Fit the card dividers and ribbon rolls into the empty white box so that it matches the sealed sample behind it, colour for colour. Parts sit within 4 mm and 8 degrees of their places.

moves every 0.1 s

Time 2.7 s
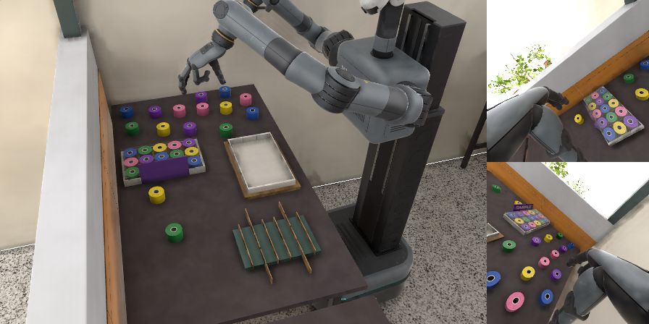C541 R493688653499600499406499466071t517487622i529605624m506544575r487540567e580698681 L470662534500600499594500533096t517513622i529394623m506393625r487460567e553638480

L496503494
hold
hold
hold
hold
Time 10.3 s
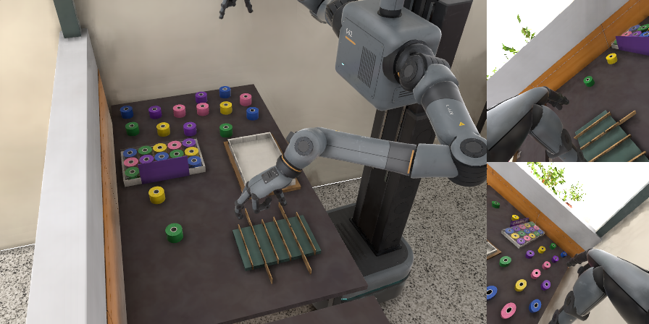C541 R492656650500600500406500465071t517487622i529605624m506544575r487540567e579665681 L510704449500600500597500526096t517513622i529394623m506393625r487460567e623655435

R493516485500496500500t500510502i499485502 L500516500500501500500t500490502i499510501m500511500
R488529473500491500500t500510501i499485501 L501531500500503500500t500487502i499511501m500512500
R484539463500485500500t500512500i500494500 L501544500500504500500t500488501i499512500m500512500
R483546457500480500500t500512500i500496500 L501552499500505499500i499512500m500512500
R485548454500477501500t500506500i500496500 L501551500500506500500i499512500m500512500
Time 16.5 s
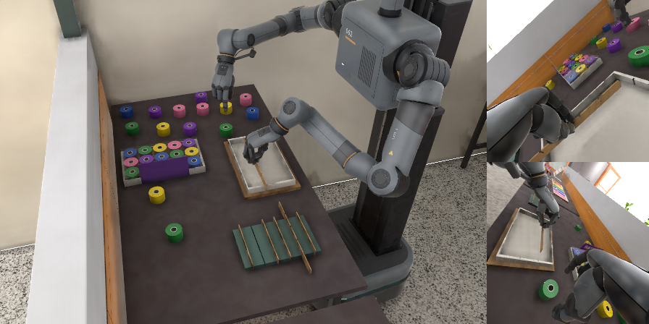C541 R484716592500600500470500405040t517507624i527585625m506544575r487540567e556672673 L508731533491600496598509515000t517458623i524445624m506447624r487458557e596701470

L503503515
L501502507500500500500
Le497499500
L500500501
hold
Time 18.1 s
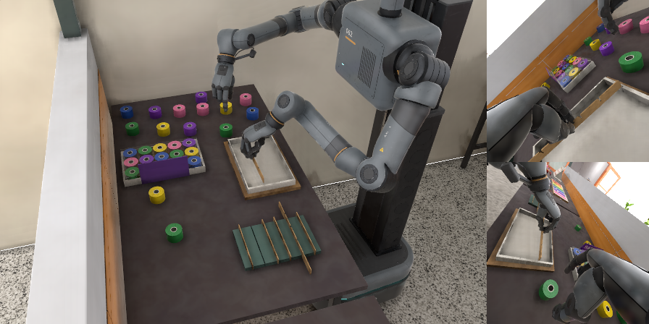C541 R484716592500600500470500405040t517507624i527585625m506544575r487540567e556672673 L506731539495600495599506514000t517458623i524445624m506447624r487458557e590701475

L501501501
L502501501
hold
L502500500
L502501500
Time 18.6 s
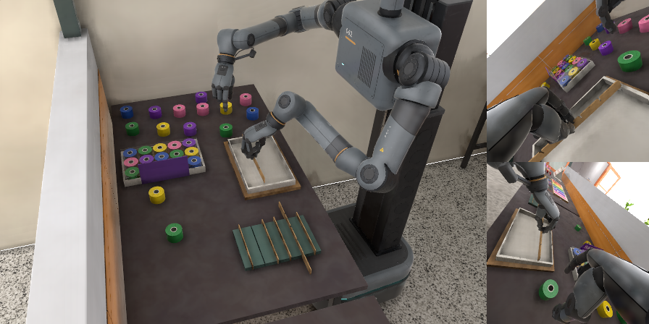C541 R484716592500600500470500405040t517507624i527585625m506544575r487540567e556672673 L507732539495600495599506514000t517458623i524445624m506447624r487458557e590702475

L501503501501500500500
L500504501
L499503501502500501500
L499502501503500501500
hold
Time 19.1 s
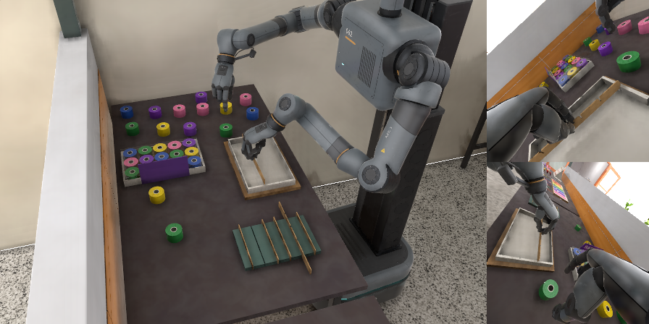C541 R484716592500600500470500405040t517507624i527585625m506544575r487540567e556672673 L507733539494600497599507514000t517458623i524445624m506447624r487458557e592702475

L499501500
L499501499
L499500499
L499500499
L499501500501500500500
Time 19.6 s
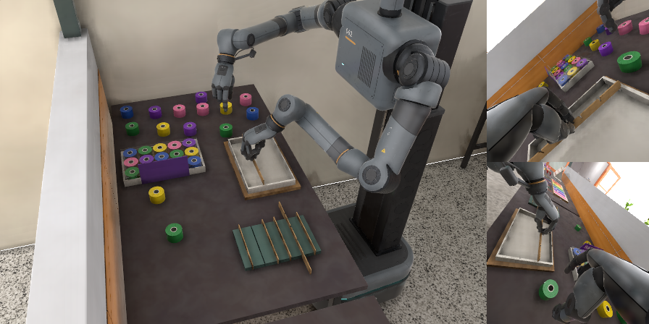C541 R484716592500600500470500405040t517507624i527585625m506544575r487540567e556672673 L506734539494600498599506514000t517458623i524445624m506447624r487458557e592702475

hold
L502501500
L502503500
L501504499
L500503499
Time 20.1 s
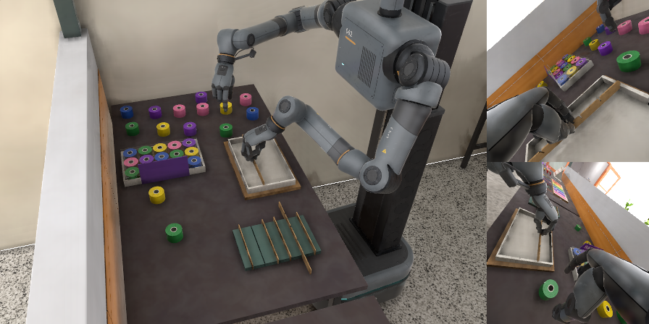C541 R484716592500600500470500405040t517507624i527585625m506544575r487540567e556672673 L506735539494600499599506514000t517458623i524445624m506447624r487458557e593702474

L500501499t505467482i498520491r500499499
hold
hold
L500504500
L500508500
L500509500
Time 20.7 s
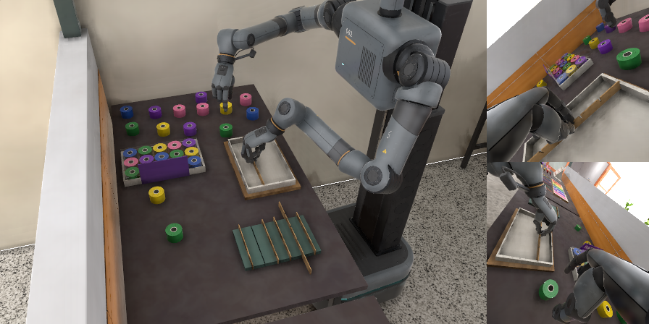C541 R484716592500600500470500405040t517507624i527585625m506544575r487540567e556672673 L506737539494600499599506514000t516458623i524445625m506447624r486457556e593703474

L500506500t504474488i499515493m500513493
L500503500t501491497i500505498m500505498
L501502500500501500500t500501500i500499500m500499500e499498496
Lt500501500i500499500
L500501500t500502500i500498500m500498500
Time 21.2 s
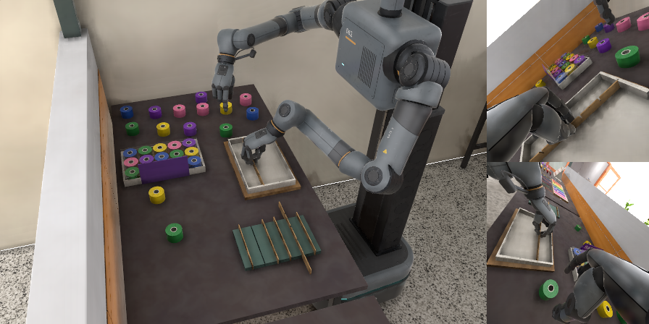C541 R484716592500600500470500405040t517507624i527585625m506544575r487540567e556672673 L506738539493600499599507513000t516460623i524443625m506445624r486457556e593702474

L500497500t500502500i500498500m500498500
L500492500t500506500i501495500m500494500r500501502
L500485500t500507500i501494500m500494500r500502505
L500482497i500497500r500503506
L500486483r500502507
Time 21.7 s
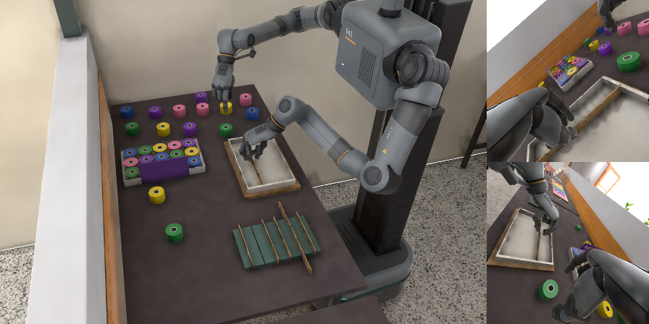C541 R484716592500600500470500405040t517507624i527585625m506544575r487540567e556672673 L507733539494600499599506513012t516467623i525438625m506439624r487459560e592702473

L501493464r500501505
L502497447r500500504e523486467
L502498436500499499500e527480462
L505499434500499498500e531477464
L509500434500499498500r500500501e534475467
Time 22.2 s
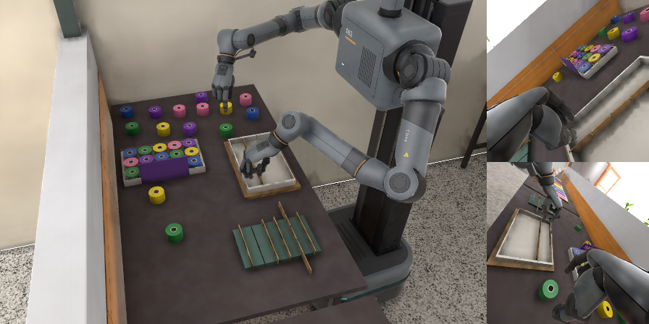C541 R484716592500600500470500405040t517507624i527585625m506544575r487540567e556672673 L508731510495600499599505514013t516468623i525438625m506438625r487460566e605693457

L515500436500499498500
L522499436
L529499439500499498500
L534500443e544457479
L536501446500500498500
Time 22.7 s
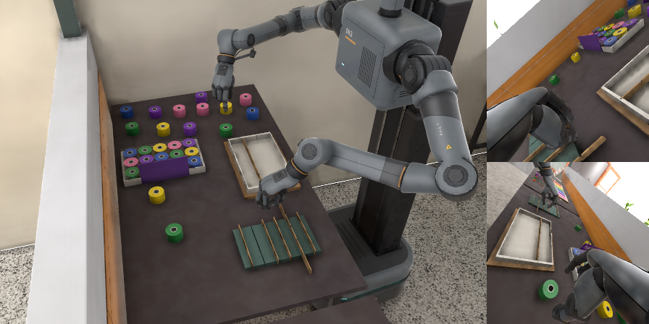C541 R484716592500600500470500405040t517507624i527585625m506544575r487540567e556672673 L519731479498600500599502516013t516468623i525438625m506438625r487460567e628675442

L535501450
L527501464500499499500
L518503477
L509503487
L504502493
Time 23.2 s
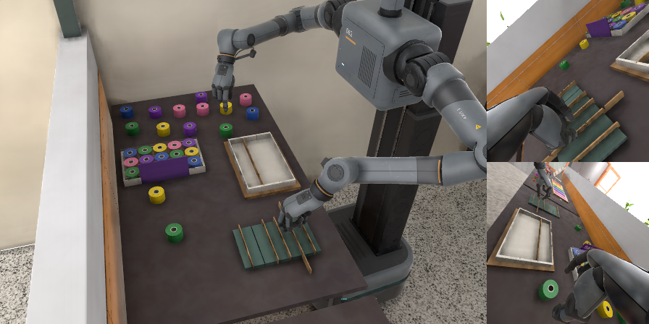C541 R484716592500600500470500405040t517507624i527585625m506544575r487540567e556672673 L533732459500600500599500516013t516468623i525438625m506438625r487460567e641657439

L502500497
hold
hold
hold
hold
L501508501
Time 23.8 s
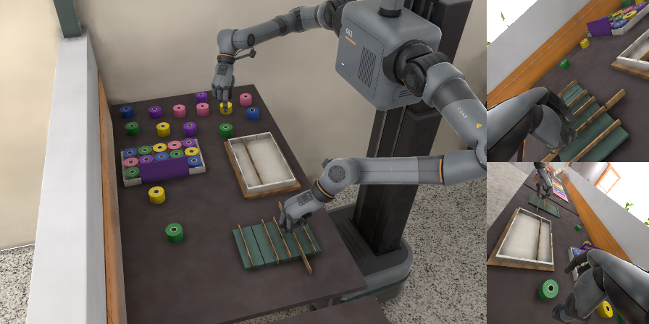C541 R484716592500600500470500405040t517507624i527585625m506544575r487540567e556672673 L534732458500600500599500517013t516468623i525438625m506438625r487460567e642656439

L501515501
L501516501
L500513500t500498500i500503500m500503500
L500510500t500495500i499506500m500505500
L500506500m500505500
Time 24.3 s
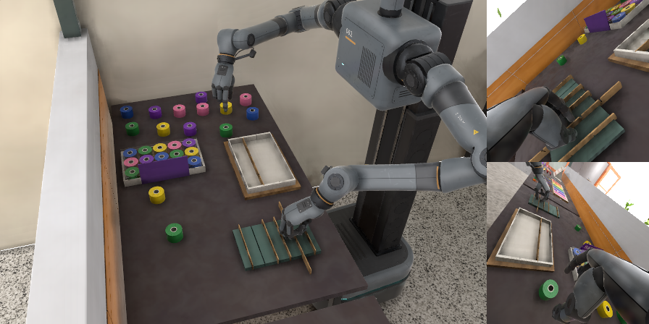C541 R484716592500600500470500405040t517507624i527585625m506544575r487540567e556672673 L534739458500600500599500517009t516466623i525441625m506441625r487460567e642663441

Lt500496500i499506500m500505500
Lt500496500i499506500m500505500
Lt500496500i500501499m500505500
Lt500496500
Lt501493498i499507498m500503498
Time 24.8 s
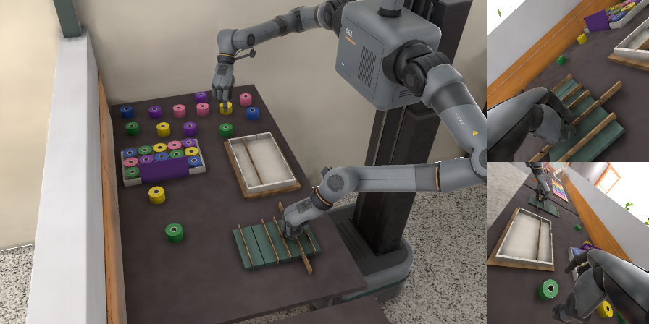C541 R484716592500600500470500405040t517507624i527585625m506544575r487540567e556672673 L534740458500600500599500517000t516462624i524445625m506446625r487460567e642663441

Lt503480491i499515495m500510494r500500497
L500495500t505468483i498522491m500516490
L500489500t506466480i498523489m500517489r500500497
L501481500t505466481i498523489m500517489r500500497
L499477503m500517490r500500497
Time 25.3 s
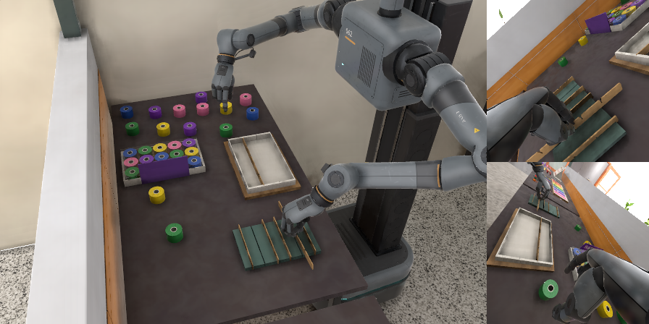C541 R483716592500600500470500405040t517507624i527585625m506544575r487540567e556672673 L534735458500600500599500517000t516459622i524446625m506448624r487460563e642660440

L490484517r500500497
L480493533r500500497
L472498546499500501500e470542506
L468499554t506467482r500499497
L471498560499501502500
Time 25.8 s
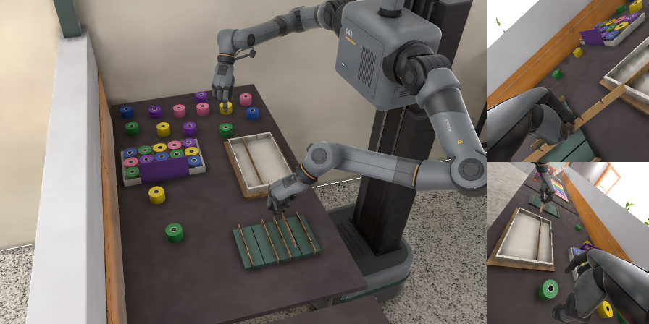C541 R484716592500600500470500405040t517507624i527585625m506544575r487540567e556672673 L523731477499600499599501517000t516459623i524447625m506447624r487460559e630674442

L477498563
L484499565500501502500r500499499
L491499567500501503500
L498499567499501503500e469529530
L502499567499501502500e469525532
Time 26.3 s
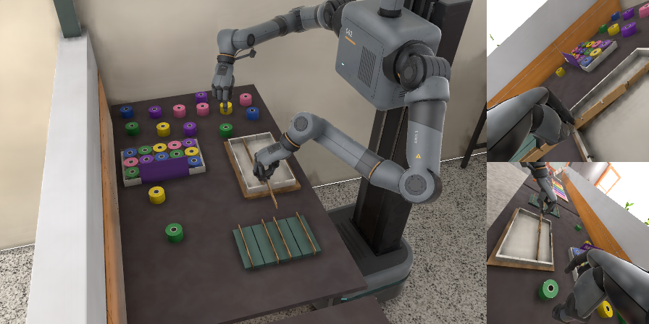C541 R484716592500600500470500405040t517507624i527585625m506544575r487540567e556672673 L516730513495600498599505515000t516459623i524447625m506447624r487458557e610695457

L505499565499501502500e472523535
L508499561e476519536
L507499546
L505499529500500501500
L503500515
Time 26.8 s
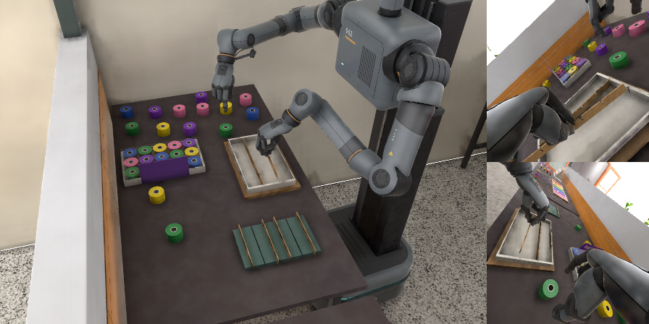C541 R484716592500600500470500405040t517507624i527585625m506544575r487540567e556672673 L519729541492600496599508514000t516459623i524447625m506447624r487458557e599704473

L502500507
L501500503
hold
hold
hold
hold
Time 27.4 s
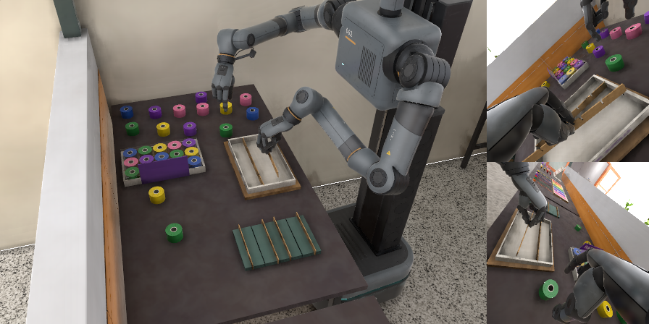C541 R484716592500600500470500405040t517507624i527585625m506544575r487540567e556672673 L519729543492600496599508514000t516459623i524447625m506447624r487458557e598704475

L499501499501497503500
L498502498502494506500
L499504499
L500504500499499501500
L500504500
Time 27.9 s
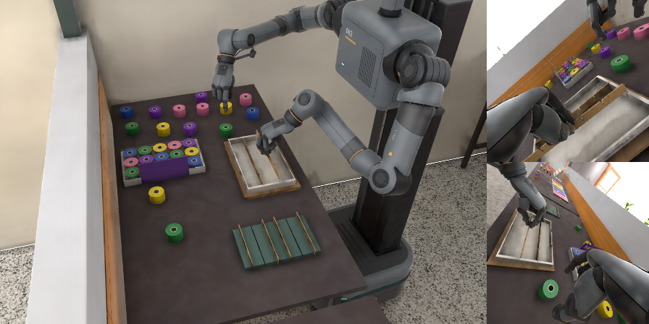C541 R484716592500600500470500405040t517507624i527585625m506544575r487540567e556672673 L519731542487599497597513519000t516459623i524447625m506447624r487458557e600705475

L499503500499500500500
L500502500
L502501501
hold
L502500500
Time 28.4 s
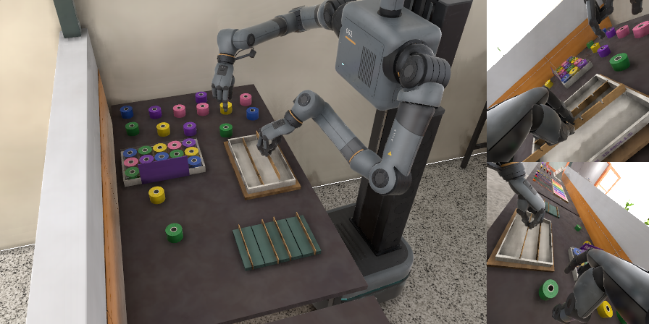C541 R484716592500600500470500405040t517507624i527585625m506544575r487540567e556672673 L519732542487599496597513519000t516459623i524447625m506447624r487458557e600705476

L502500500
L502501501
L501502501501500500500
L500503501502500500500
L499504501502500501500
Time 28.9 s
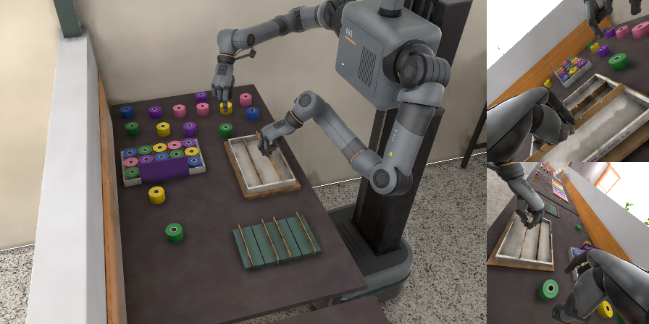C541 R484716592500600500470500405040t517507624i527585625m506544575r487540567e556672673 L519733543487599497597513519000t516459623i524447625m506448624r487458557e601705475

L499503500502500501500
Lt507467482i498523489r500499499
L499501500501500500500
hold
L498501500
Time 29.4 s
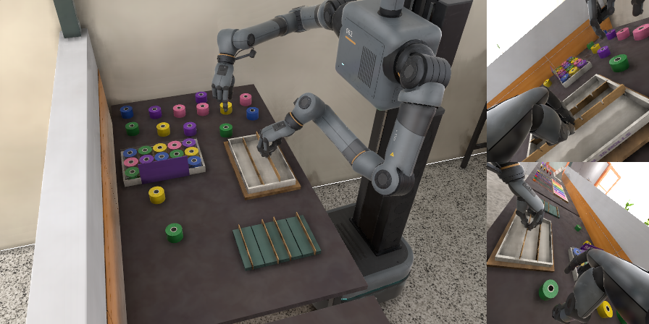C541 R484716592500600500470500405040t517507624i527585625m506544575r487540567e556672673 L519733543486599500597514520000t516459623i524447625m506448624r486457556e602705475

hold
L498501500
L500501501501500500500
L502501501
L501503500
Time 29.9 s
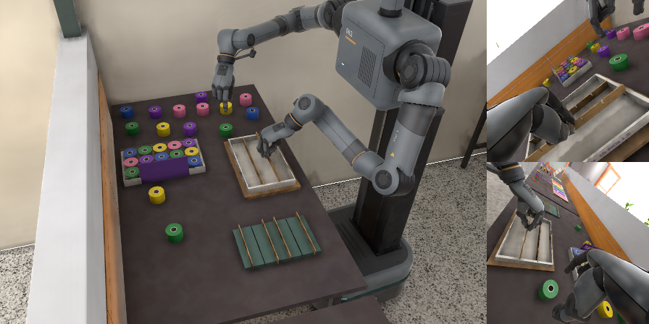C541 R484716592500600500470500405040t517507624i527585625m506544575r487540567e556672673 L519734543487599500597513520000t516459623i524447625m506448624r486457556e602705475

L500504499
L500503500
L501501500
hold
hold
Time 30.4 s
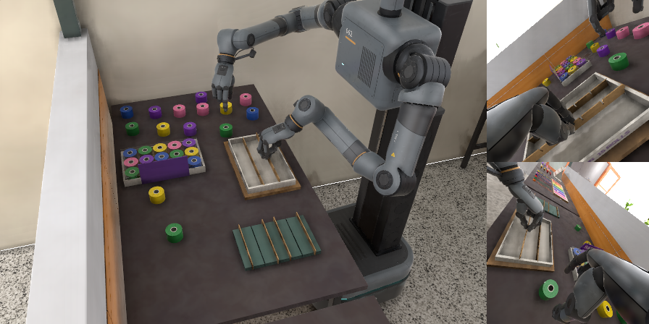C541 R484716592500600500470500405040t517507624i527585625m506544575r487540567e556672673 L519735543486599501597513520000t516459623i524447625m506448624r486457556e603705475

L500504500e499499497
L500508500
L500508500
L500506500t505474488i499517492m500514492
L500503500t502491497i499506498m500505498
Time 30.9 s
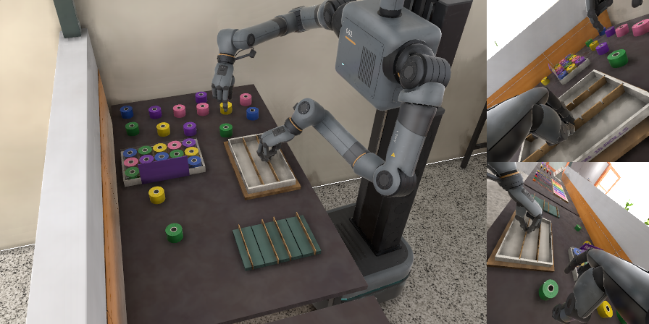C541 R484716592500600500470500405040t517507624i527585625m506544575r487540567e556672673 L519738543486599501597513520000t516459623i524447625m506447624r486457556e603705474

Lt500501500i500499500m500499500
L500502500500501500500t500501500i500499500m500499500
L500501500t500501500i500498500m500498500
L500497500500500500500t500502500i500498500m500498500
L500492500t500505500i501491501m500494500r500501502
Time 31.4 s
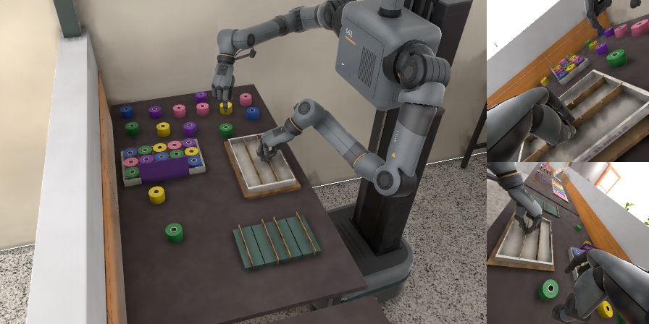C541 R484716592500600500470500405040t517507624i527585625m506544575r487540567e556672673 L519738543486599501597513519000t516462623i524444626m506445625r486457556e603705474

L500485500t500508500i501492499m500493500r500501505
L499482497t500506500i501495499r500501506
L494486485t500503501r500501505
L488492469r500501505e502489480
L483497455500500498500i500501500r500501504e505484471
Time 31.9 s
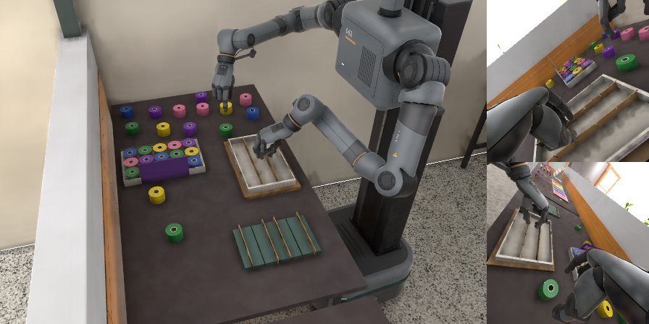C541 R484716592500600500470500405040t517507624i527585625m506544575r487540567e556672673 L517731538486599501597513519015t516469624i525437625m506438625r487459562e603703470

L480499445500501497500t501499500r500501503e507481469
L479499440500501497500e509478469
L480499440500500498500r500500501e508477471
L482499439500500498500
L485500439499501497500
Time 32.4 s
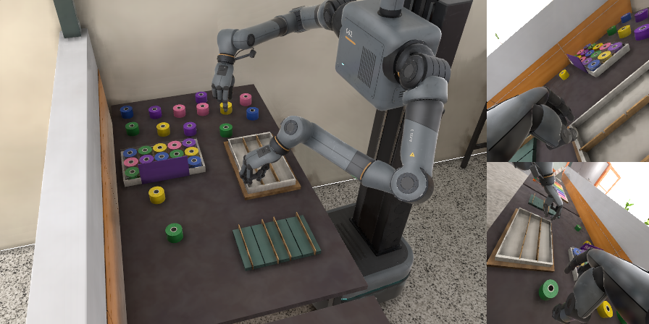C541 R484716592500600500470500405040t517507624i527585625m506544575r487540567e556672673 L505731504492600501598508518014t517468624i525438625m506438625r487460566e607691454

L487499438499501497500
L490499437500500497500
L493499437500500497500
L495500438500501497500e508473482
L496501439500501497500e506474485
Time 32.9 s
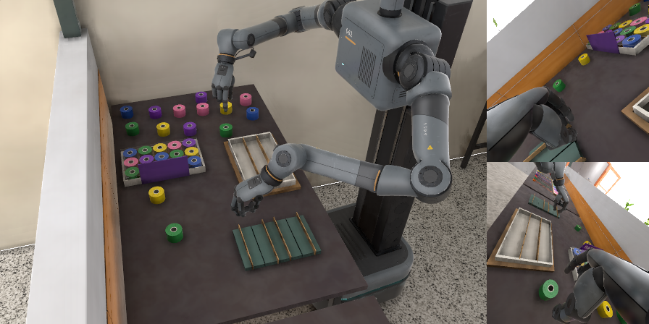C541 R484716592500600500470500405040t517507624i527585625m506544575r487540567e556672673 L500731470498600501599502517014t517468624i525438625m506438625r487460566e611678443

L497500442e504479489
L498501458499500499500
L499502473
L500502486
L500501492
